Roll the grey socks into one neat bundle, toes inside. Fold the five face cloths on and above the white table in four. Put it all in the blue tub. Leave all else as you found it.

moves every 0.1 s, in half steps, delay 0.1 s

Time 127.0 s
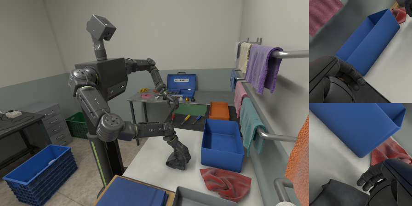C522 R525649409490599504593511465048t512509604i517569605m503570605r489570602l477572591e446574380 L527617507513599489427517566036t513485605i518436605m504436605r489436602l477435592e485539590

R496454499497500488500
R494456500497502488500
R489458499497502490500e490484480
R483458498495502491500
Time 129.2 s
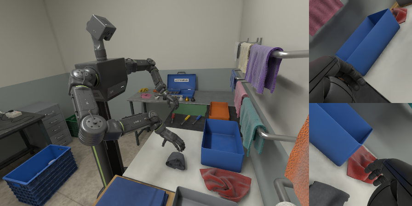C522 R514628408506600498592493462080t512478597i518603595m503601597r489596597l476587586e434568368 L527617507513599489427517566036t513485605i518436605m504436605r489436602l477435592e485539590

Rm500507496r500510494
Rt501498497l499507493
R498500501t500502501i500496503m500496503r500497502l500500501
R501506504t500504503i500494504m500494504r500495504
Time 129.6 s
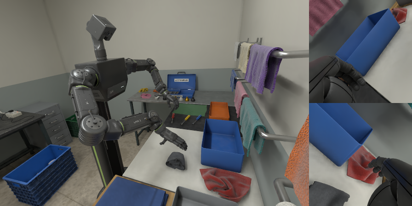C522 R514628408506600498592493462080t513469590i518610590m503611591r489610588l474604571e434568368 L527617507513599489427517566036t513485605i518436605m504436605r489436602l477435592e485539590

R504514507500498500500t500504504i500494504m500494504l501496504
R508526512500496500500t500504503i500495504m500495504r500496504l502496505
R511534518501494502500m500496504r500495504
R512540520501494502500t500502501i500496503
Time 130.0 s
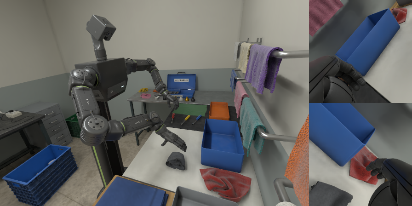C522 R516631409506600498593494463080t512474594i517603595m503603597r489604593l476599576e435569369 L527617507513599489427517566036t513485605i518436605m504436605r489436602l477435592e485539590

R511544518501494502500t500502502m500498501l500499501e518514522
R508546514500492500500t500503502
R508544512t500503502
R505546509500494500500t500501500i500498501m500499500
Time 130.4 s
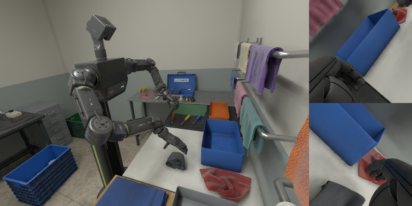C522 R518638412505600498594495467080t513477596i517600597m503601599r489601596l476598578e438572373 L527617507513599489427517566036t513485605i518436605m504436605r489436602l477435592e485539589

R502546508i501500500m501500500
R499548504t500500501
R499548502t500500501i500501500
R499548502
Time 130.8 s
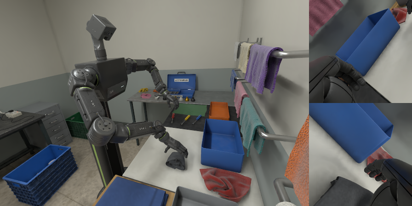C522 R518646413505600498595495468080t512478597i518600598m504601599r489601596l476598578e438575376 L527617507513599489427517566036t513485605i518436605m504436605r489436602l477435592e485539589

R498548501m499500500
R498542501
R498532501
R498520501e506504509
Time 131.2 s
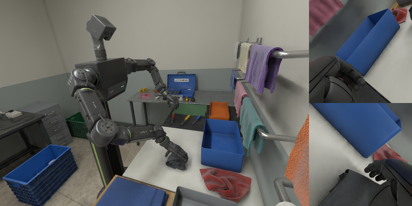C522 R519653414505600498595495469080t513478597i518600598m503601599r489601596l476598578e439579379 L527617507513599489427517566036t513485605i518436605m504436605r489436602l477435592e485539589

R498510501
hold
hold
hold
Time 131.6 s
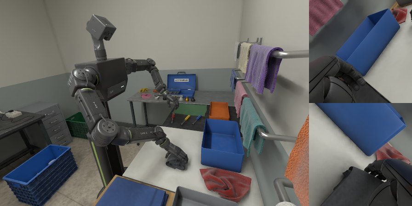C522 R519656414505600498595495468080t513478597i518600598m503601599r489601596l476598578e439580380 L527617507513599489427517566036t513485605i518436605m504436605r489436602l477435592e485539589

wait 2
Rt500505502i500494503m500495503r500495503l500496504
Rt500511506i500488507m500490507r500489506l500491507
Rt500512506i500488507m500488506r500488506l500490508
Ri500488505m500488504r500488504l500491506
Rt500508503i500488502m500487501r500489501l501491505
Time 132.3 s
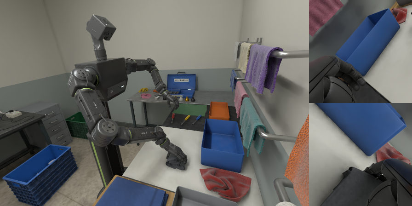C522 R519656414505600498595495469080t512487602i518591603m503592604r489592601l476590584e439579380 L527617507513599489427517566036t513485605i518436605m504436605r489436602l477435592e485539589

Rt500511501i500490500m500488500r500488500l501492504
Ri500489500m500489500r500488500
Rt500509500i500489500m500488500r500488500
Rt500510500i500487500m500488500r500488500l500496502
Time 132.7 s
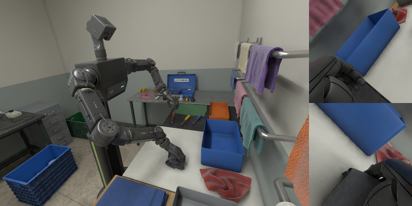C522 R519656414505600498595495469066t512498605i518577605m503577605r489577602l477581589e439579380 L527617507513599489427517566036t513485605i518436605m504436605r489436602l477435592e485539589

Rt500513500i500489500m500488500r500488500l500491502
Rt500512500i500495500m500495500r500495500l500486502
Rt500511500i500496500m500496500r500496500l500487501
Rt500503500i500496500r500493500l500488500
